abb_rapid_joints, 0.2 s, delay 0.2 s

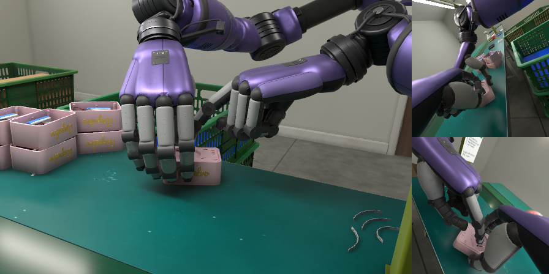R joints 63 21 -50 72 -101 76 144, 848 -111 788, -10 3 -99, 29 96 0, 77, tips 27 29 218, 37 132 219, 7 132 219, -22 126 213, -49 130 191. L joints 58 18 -74 111 10 -81 65, 734 -69 804, 26 -9 -96, -92 29 -28, 0, tips 57 -136 165, 50 -192 212, 9 -70 112, -17 -66 103, -39 -66 95. Torso joints 400. Camera 1042 542 1075, -33 -88 -33, -94 34 4
T_ROB_R: MoveAbsJ [63.0,21.5,-50.2,71.6,-100.6,76.1,143.9], vmax, fine, tool0;
T_ROB_R: g_MoveTo 77.1;
T_ROB_R: Set_thumb [26.6,28.9,217.5];
T_ROB_R: Set_index [36.9,132.1,219.3];
T_ROB_R: Set_middle [6.8,132.3,219.5];
T_ROB_R: Set_ring [-21.5,126.1,212.9];
T_ROB_R: Set_little [-48.6,129.8,191.2];
T_ROB_L: MoveAbsJ [58.3,17.7,-74.1,111.5,10.0,-81.1,64.6], vmax, fine, tool0;
T_ROB_L: g_MoveTo 0.0;
T_ROB_L: Set_thumb [57.3,-136.4,165.4];
T_ROB_L: Set_index [50.2,-192.3,212.2];
T_ROB_L: Set_middle [9.3,-70.1,111.9];
T_ROB_L: Set_ring [-17.3,-65.9,102.5];
T_ROB_L: Set_little [-38.7,-65.7,95.4];
Set_torso [400.1];

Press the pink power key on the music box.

T_ROB_R: MoveAbsJ [62.9,21.5,-50.2,71.6,-100.6,76.0,143.9], vmax, fine, tool0;
T_ROB_R: g_MoveTo 62.5;
T_ROB_R: Set_thumb [27.2,42.1,215.4];
T_ROB_R: Set_index [36.7,124.0,218.3];
T_ROB_R: Set_middle [6.9,126.6,218.4];
T_ROB_R: Set_ring [-21.6,126.4,212.9];
T_ROB_R: Set_little [-48.5,130.0,191.2];
T_ROB_L: MoveAbsJ [61.3,19.1,-69.3,114.2,24.8,-89.7,60.5], vmax, fine, tool0;
T_ROB_L: Set_thumb [57.3,-136.3,165.4];
T_ROB_L: Set_index [50.7,-192.9,212.5];
T_ROB_L: Set_middle [9.3,-70.1,111.8];
T_ROB_L: Set_ring [-17.5,-65.6,102.9];
T_ROB_L: Set_little [-37.9,-65.1,95.6];
